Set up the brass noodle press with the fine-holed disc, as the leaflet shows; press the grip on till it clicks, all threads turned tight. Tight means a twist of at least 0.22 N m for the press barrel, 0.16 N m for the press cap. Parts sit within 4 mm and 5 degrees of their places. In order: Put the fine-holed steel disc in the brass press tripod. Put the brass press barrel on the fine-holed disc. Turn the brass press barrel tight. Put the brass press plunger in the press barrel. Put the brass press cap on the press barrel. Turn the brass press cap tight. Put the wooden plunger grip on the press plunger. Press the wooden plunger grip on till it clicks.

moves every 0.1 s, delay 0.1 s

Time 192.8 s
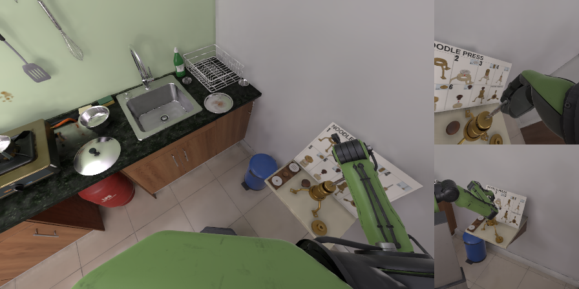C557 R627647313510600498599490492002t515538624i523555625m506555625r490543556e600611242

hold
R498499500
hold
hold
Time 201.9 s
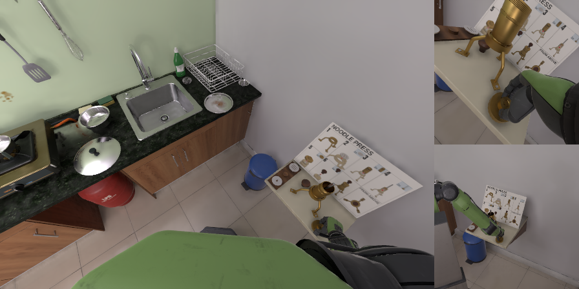C557 R627721276500600500566500575024t515527624i523566625m506567624r490540559e587618216

R503472499503507504500
R503456498504511505500t501519494r500501498
R502445497503514506500
R501439498502514505500
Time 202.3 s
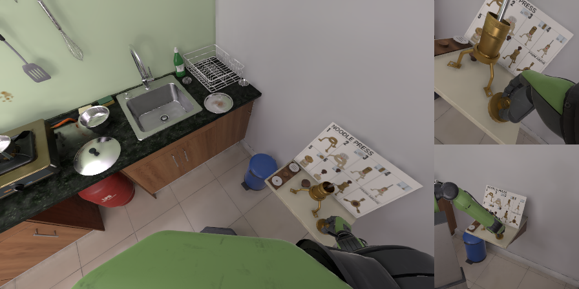C557 R629705275493600505576502565024t515528624i523566625m506567625r490542556e597605207

R500438501501512503500
R502441505499510499500
R506444510497508494500
R515449517498511488500
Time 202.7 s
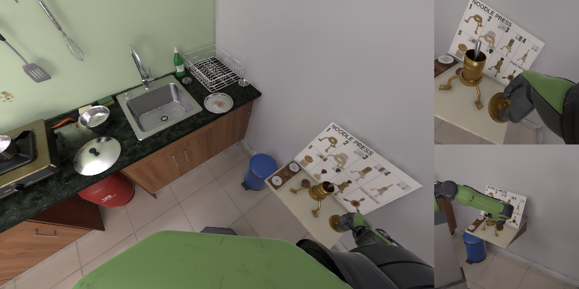C557 R630681277495600504585502552024t514528624i523566625m506567625r490542556e615580209

R523455523501514484500
R527464525504519484500
R526472525505523486500
R519479524505526490500
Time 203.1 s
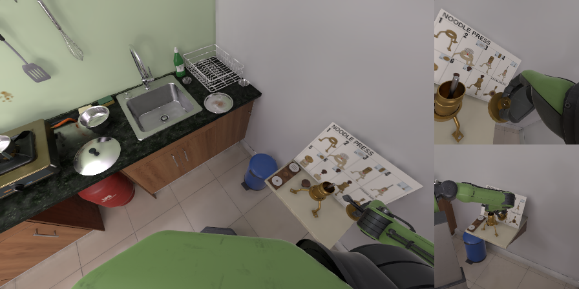C557 R641665287518598506594481528024t514528624i523566625m506567625r490542556e618581216

R511483524504526495500
R500488527503525500500
R489491530502524504500
R476492534500522509500
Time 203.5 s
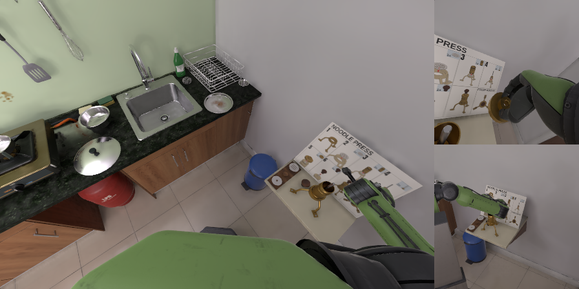C557 R642660298521598503597479491024t514528624i523566625m506567625r490542556e607602226

R467491535499518512500
R465493533499513512500
R470496527500507511500
R481504517500502507500
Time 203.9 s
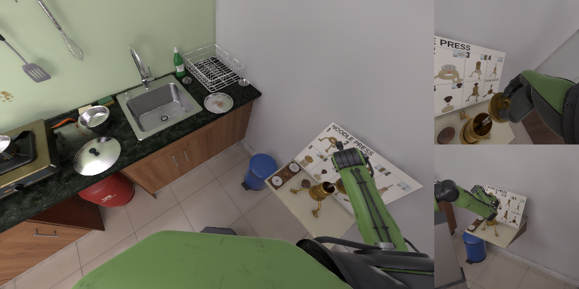C557 R629658311505600499596495472024t514528624i523566625m506567625r490542556e597614244

R492510507500499504500
R498509501
hold
hold
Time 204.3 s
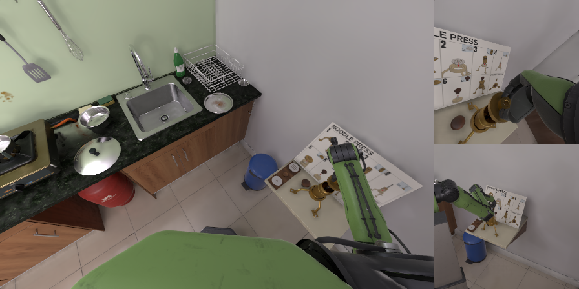C557 R626661313501600499596499473024t514528624i523566625m506567625r490542556e594616246

hold
hold
hold
R499499500
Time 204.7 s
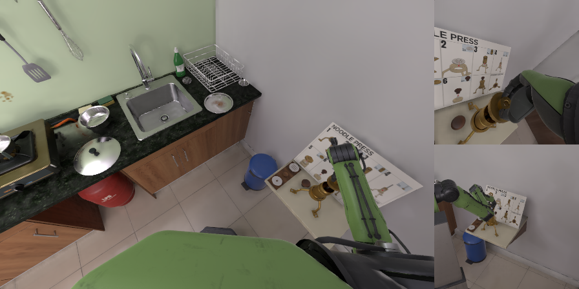C557 R626661313501600499596499473024t514528624i523566625m506567625r490542556e594616246

hold
R499499500500500500500
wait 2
R499502500500495500500
R499505500500490500500
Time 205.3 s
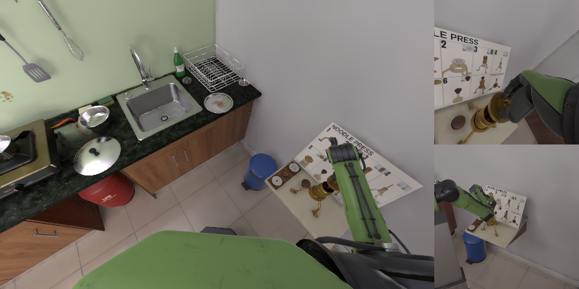C557 R626661313501600499596499473024t514528624i523566625m506567625r490542556e594616245

R499509500500489500500
R499510500501491500500
R499509500501493500500
R499506500500494500500
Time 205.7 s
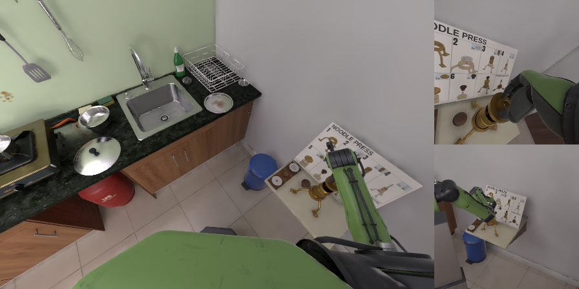C557 R626665313501600500599499487024t514528624i523566625m506567625r490542556e594616242

R499503500
R499501500
hold
hold
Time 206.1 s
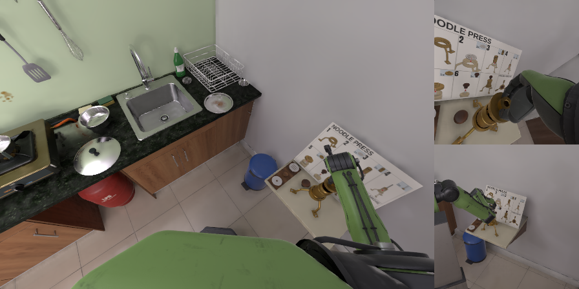C557 R626667313501600499600499491024t514528624i523566625m506567625r490542556e594616241

R500506500500495500500
R500513500500490500500
R500516499500489501500
R499514500500490501500
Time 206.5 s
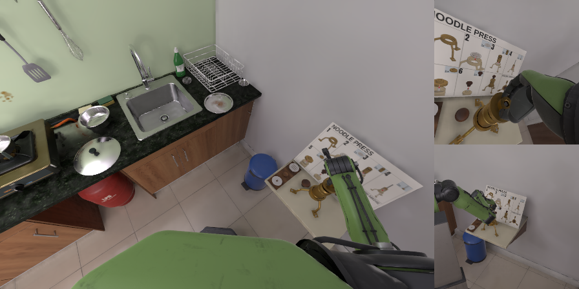C557 R626671313501600499600499502024t514528624i523566625m506567625r490542556e594617238

R499512500500491500500
R499508500501493500500
R499504500
R499500500500499500500
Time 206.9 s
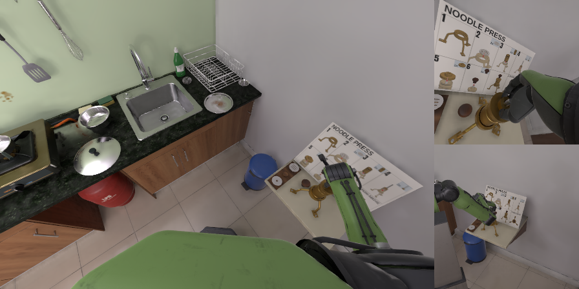C557 R626675313500600500599500512024t515528624i523566625m506567625r490542556e594617236

hold
R499500501
hold
hold
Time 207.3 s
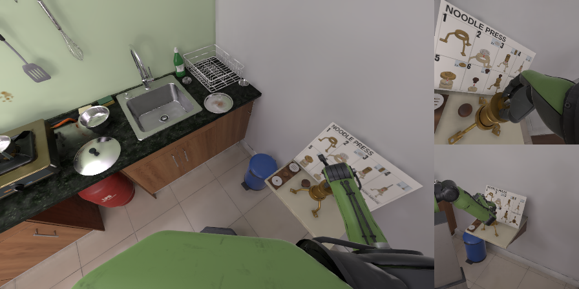C557 R626675313500600500599500512024t514528624i523566625m506567625r490542556e594617236

R500500500501512502500t503522493i499487496m499489496r500501500
R500500500501524503500t504528490i498484495m499486495
R501500500501534504500t504529489
R500500500500538503500t504530489i497484495m500486495
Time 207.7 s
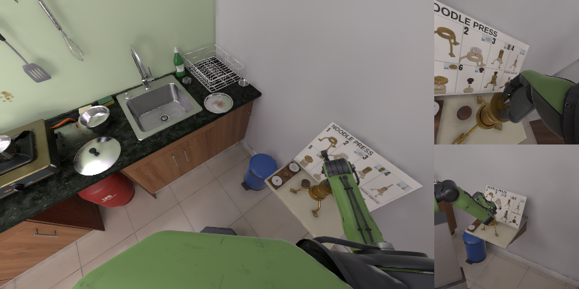C557 R626675313497600501598503483023t514528624i524565625m505566625r490543556e591618243

R500500500500540502500t504528489m500487495
R499500500499540501500t504527491i498486496m500488496
R499500500498540499500t504524492i498488497m500489497
R498500501497540498500t503522493i499489497m500491497
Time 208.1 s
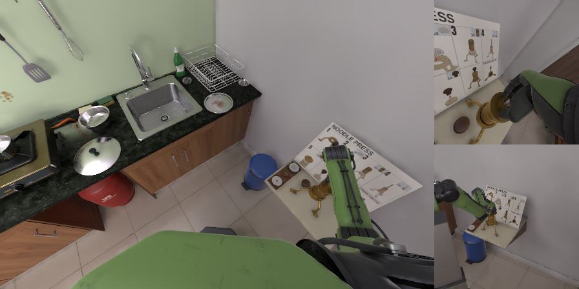C557 R627675313497600502573504432023t514528624i524565625m505566625r490543556e588618259

R498500501496540497500t503519494i499490497m501492497
R498500502495539496500t502516495i499491497m501493497
R499500502494535496500t502514496i498492498m500494498
R499501501494530496500t501510497i498493498m500494498
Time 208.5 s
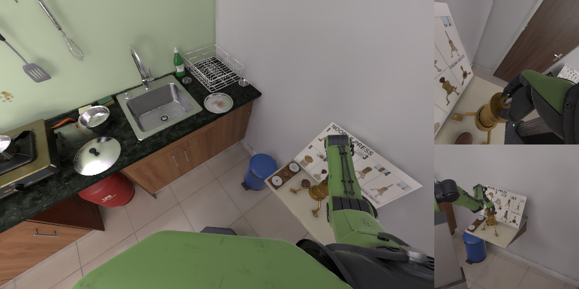C557 R627675314503600495526495404024t514528624i525567625m506568625r490543556e586612277

R499501500496518498500t501503499i499497499m500497499
R499501498498504500500t500498500i500499499m500499499
R500501497501488503500t500497500i500500499m500500499
R500501496503476506500t500495501i500501500m500502500
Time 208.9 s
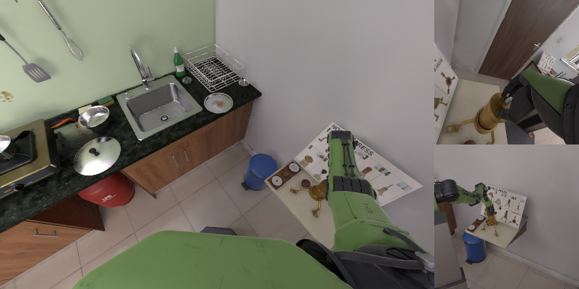C557 R626675314502600492516492402026t516528623i525569625m506569626r490543556e586609282

R501501496505468505500t499494501i500503500m500503500
R501501497507464503500t499485501i500512500m500512500r500498504
R500500497507461502500t499475500i499518500m500518500r500497506
R500500498505459503500t499470499i499519500m500518500r500497507
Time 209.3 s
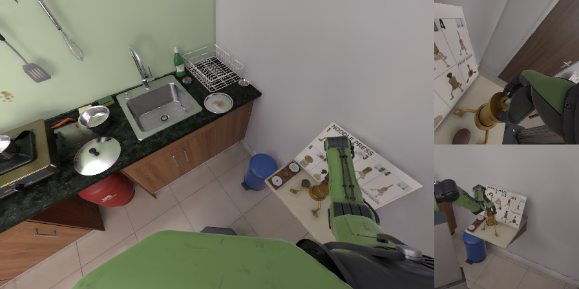C557 R627675313499600501561502420051t515513625i525579625m506580625r490541559e587617264

R501500499503459502500t500485500i499513500m500515500r500499506
R501500501501460501500t500498500m500507500
R500500502500461499500m500501500
R499500502500461498500t500504500
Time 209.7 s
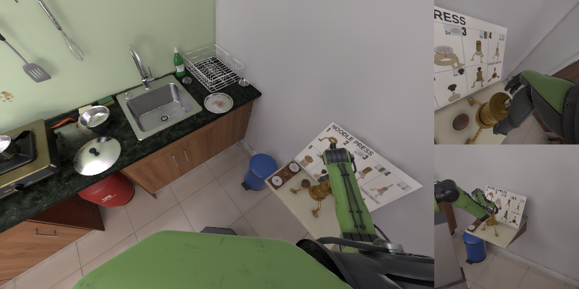C557 R627675313496600501594504467078t515500624i524592626m506593626r490540565e590619248

R498500501500461496500r500500501
R498500500500461495500
R498500500500461494500
R498500501500462493500
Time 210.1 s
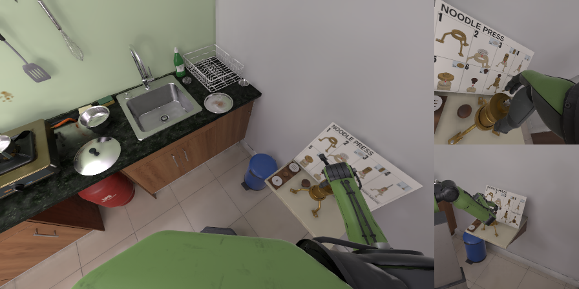C557 R627675313503600500597497523075t515502624i524592626m506592626r490540566e595616233

R498501500501465493500
R498501500501470494500
R498504500501481496500
R499507500t500504500i500497500m500497500
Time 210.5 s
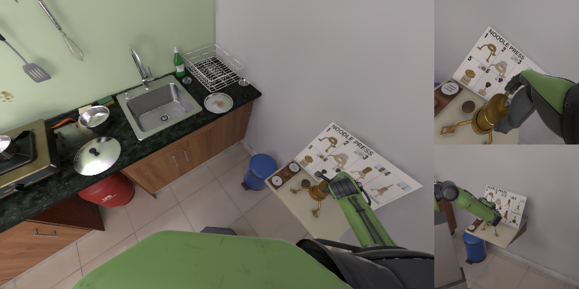C557 R626675313511599504579489561075t515502624i524592626m506592626r490540566e599610224

R500509500500500501500t500506500i500496500m500496500
R500508501500501501500i500495500m500495500
R500505500t500505500i500495500m500495500
R500502500t501500500i500495500m500495500
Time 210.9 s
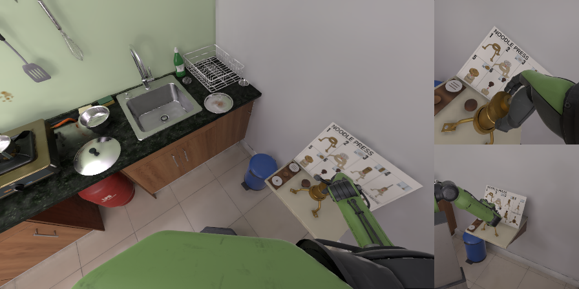C557 R626678313510599503578490561066t514506624i524587625m506587626r490540566e598612225

R500501500500500500500t501507500i500498500m500497499
Rt502525498i499490500m500489498r500501498
R500500500500502500500t503541492i498483498m500482496r500500497
R501500500499515503500i498483498m500482496r500500497
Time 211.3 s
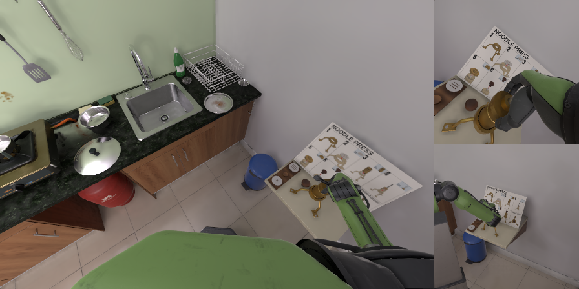C557 R626679313509599503579490561062t515509624i524585626m506586625r490540564e598612225

R502500501499530507500t503536493i498482498m500481496r500500497
R503500501499542509500t502530495i499485499m500484497r500500497
R502500500500549509500t501525497i499489500m500488499r500500497
R501501499500552508500t501519498i499493500m500492500r500501497
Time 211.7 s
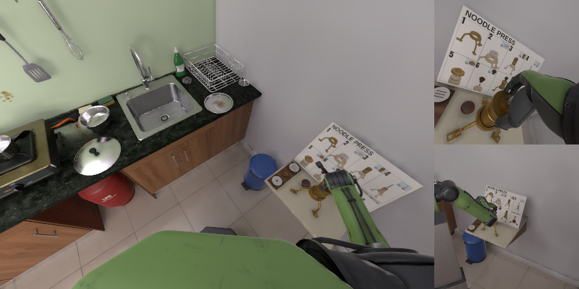C557 R627678313499600501599500511061t514508625i525584625m506585625r490540561e593617236

R500503499500553506500t501514499i499495500m500494500r500501497
R500503499499553503500t501510500i499496500m501496500r500501497
R499502500498553501500t500509500i498497500m501497500r500501498
R498501500496552498500t500511500i498496500m501496500
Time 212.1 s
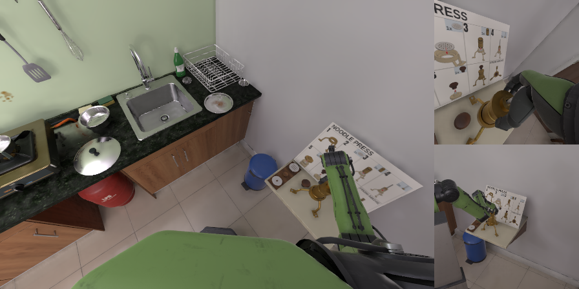C557 R627679313496600503579505439063t515507625i525585625m506585625r490542557e588619256

R498501501495551496500t501518499i498492500m500493499r500501500
R498501501494545495500t502526496i499487499m500488498
R499501501493537496500t502529496i499485499m499485498r500501500
R499500500494527497500t501515499i499491500m500492499
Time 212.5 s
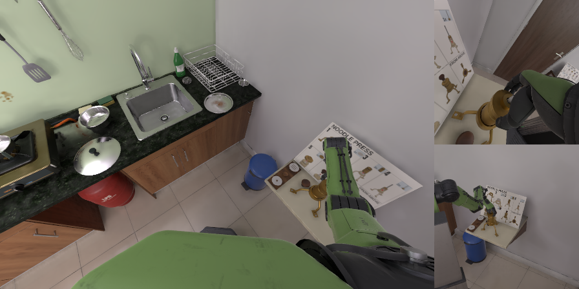C557 R626679314502600496525496403062t514510624i524587625m506586626r490543557e585611279

R499499499497513498500t500500501i499499500m500499500r500499500
Rt500497500i499501500m500501500r500499500
Rt500496500i500502500m500502500
R500499498501493500500t500496500i500503500m500503500
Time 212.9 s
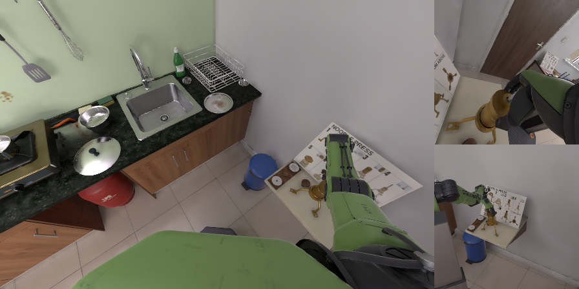C557 R626679313503600493514493401067t514507625i524588626m506588626r490542557e585608284

R501500499504481502500t500496500i500503500m500503500
R502500498506470504500r500500502
R502500497506459505500t501498500r500499505
R502500498506452505500r500499505
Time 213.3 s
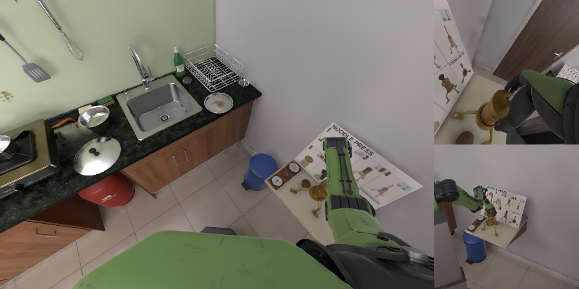C557 R627679313499600500551501414073t514503625i524591626m506591626r490542559e586616268

R501500499504448504500r500499505
R500500502503447501500r500499504
R499500502501447499500r500499504
R499500502500448497500
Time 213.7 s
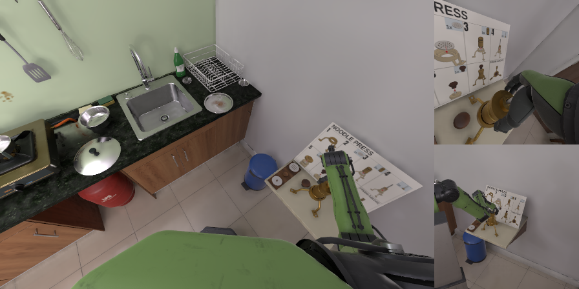C557 R627679313495600502596505473074t515502625i524591626m506591626r490540565e590619246

R499500501500448494500r500500501
R497501501500449492500t500503500i500497500m500496500
R497501501501454491500i500496500
R498501501502461492500t500504500i500496500m500495500
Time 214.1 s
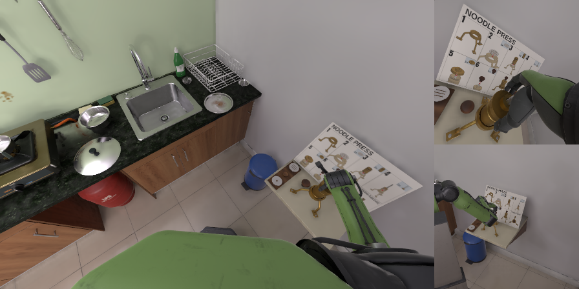C557 R626679313505600501590495544069t515504625i524589626m506588626r490540566e596615229

R499501500501476495500t500504500i500496500m500495500
R499501500501490498500i500496500
Rt500499500i500501500m500499499
R500500501500504501500t501517499i499493500m500491498r500500499
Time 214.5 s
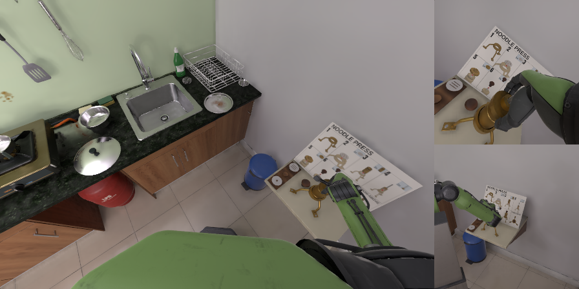C557 R626679313510599504577490563065t515506625i524586626m506586626r490540566e598612224

R501500501499518504500t502535495i499484499m500483496r500500497
R501500501499532507500t504547488i498477497m500477494
R502500500499543509500t503542490i498480497m500479495r500500497
R502501500500549509500t503539491m499480496r500500497
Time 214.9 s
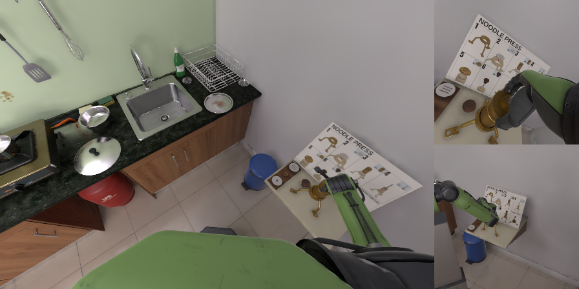C557 R627679313502600501596498527061t515508625i524584625m506584624r490540563e594616233

R501501500500552508500t502533494i499484498m499483497
R500502499500553506500t501525496i499489499m500487498r500500497
R499503499499553504500t500518499i499493500m500491500r500501497
R498503501498553501500t500514499i499495500m500494500
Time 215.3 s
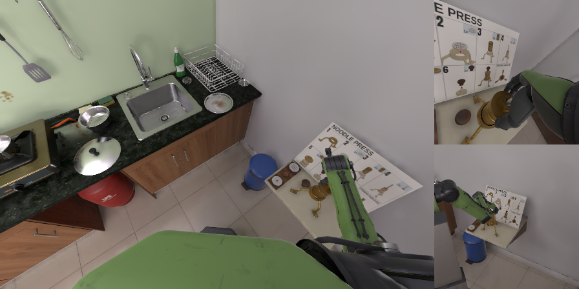C557 R627679313496600503589505454062t516507625i524583625m506583624r490540559e589619251

R497502501496553498500t499511499i499497500m500496500r500501498
R497502502495551496500m500496500r500501498
R497502503494544496500t500515499i500494500m500493500
R498502503494536496500t500517499i499493500m500492499r500501499
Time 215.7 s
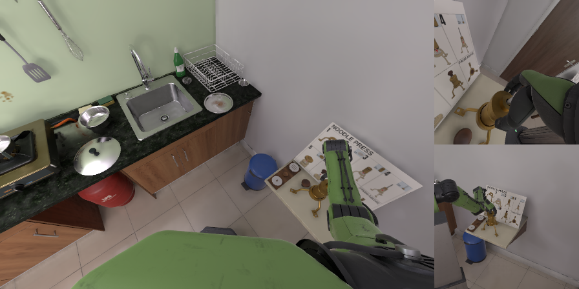C557 R627679313501600498536498407062t515508624i524585625m506586625r490542557e586614274

R498502501495525497500t500507500i500496500m500495499
R499501500497512499500t500499500i499499500m500499499r500499501
R499501500t500497500i499500500m500500499r500499501
R499500499500499500500t500496500i499502500m500502500
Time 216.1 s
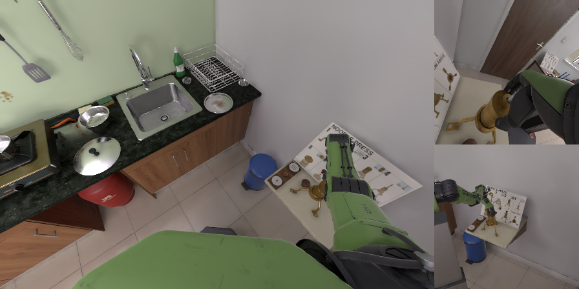C557 R626679313502600493513492401065t515507624i524586625m506587625r490541557e585607284

R499500499502491500500t500495500i500503500m500503500
R501500499504479502500t500495500i500505500m500504500r500500502
R502501498506469504500t500497500m500503500r500499505
R503500498507459505500t500499500i500502500r500499506
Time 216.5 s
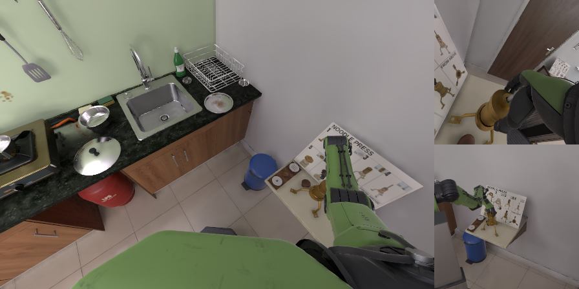C557 R626679313501600498538498408075t515501624i524591625m506591625r490541559e586614272

R502500498506451505500t500501500r500499506
R501500499504448503500r500500504
R499500501502448501500
R499500502501448499500
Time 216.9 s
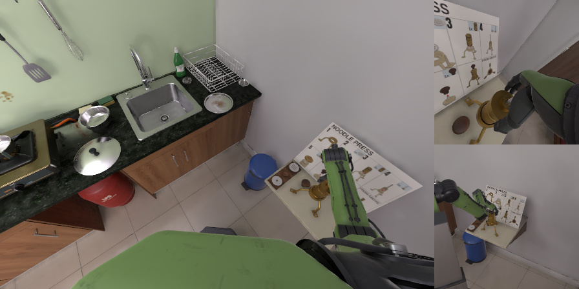C557 R627679313495600502590506457074t515502624i524592625m506591625r490540565e589619251

R499500503500448496500r500500501
R499501502500447494500
R497501501500449492500t500507500i500495500m500495500
R497501500501454491500
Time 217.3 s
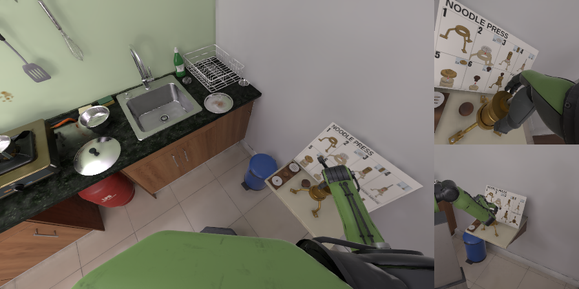C557 R627679313502600500595498530072t515503624i524591625m506590625r490540566e594616232

R498500500501462492500t500506500m500495500
R499501500501478495500t500501500i500495500m500496500
R500501501t500510500m500496500r500500499
Rt501526498i499489500m500489499r500500497
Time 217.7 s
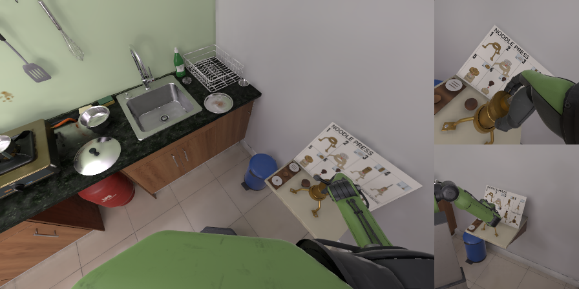C557 R626679313510599503578490562064t515507624i524586625m506586625r490540566e597612225

Rt502539493i499484499m500483497
R500500500500503501500t503535494i499486499m500485497r500500497
R502500501500517504500t503532494m500484497r500500497
R503501501499533507500t503528495i498487499m500485497
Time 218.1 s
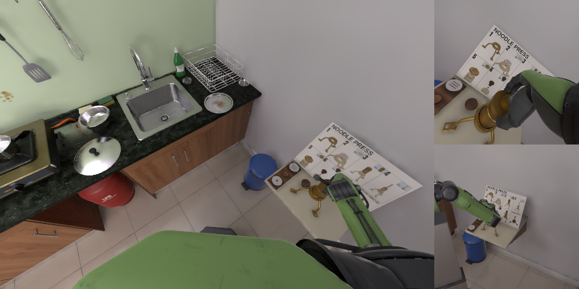C557 R626679313508600502584492554061t515509625i524585626m506586625r490540562e597613227

R503501501499545509500t502524497i498489499m500488498r500500497
R502501501500550509500t501520498i499492500m500491499r500501497
R501502500500553508500t501515499i499495500m500494500
R501503499500554506500t501511499i499497500m500496500r500501497
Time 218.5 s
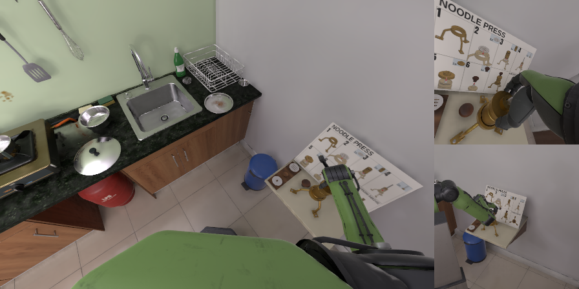C557 R627678313497600502599503489062t515508625i524585625m506585625r490541559e592619242

R500503500499554503500t502510499i499498500m500497500r500501498
R499503500498554501500t501513499i499496500
R498501501496553498500t501519499i499493500m501493500r500501499
R498501501494551496500t502522498i499491500m501491499
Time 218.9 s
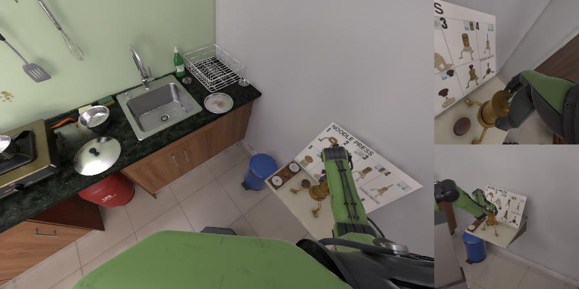C557 R627679313498600503564503423063t515508624i524586625m506586625r490542556e587618263

R498501501493544496500i499490500
R499501501493535496500t502519498
R499500500495524497500t501509500i499495500m500494500
Rt500499500i500499500m500499500
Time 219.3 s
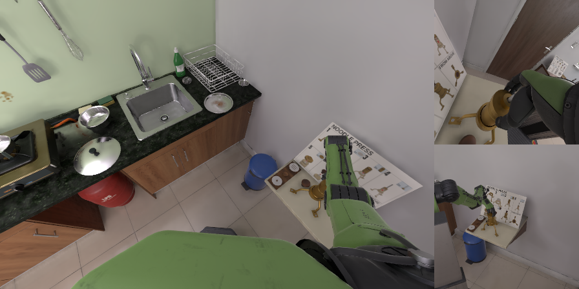C557 R626679314502600494516494402062t515510624i524587626m506587626r490543556e585608283

Rt500497500i500501500m500501500
Rt500496500i500502500m500502500
R500500498501491501500t500496500i499503500m500503500
R501500498504478502500t500495500i499504500m500504500r500499503
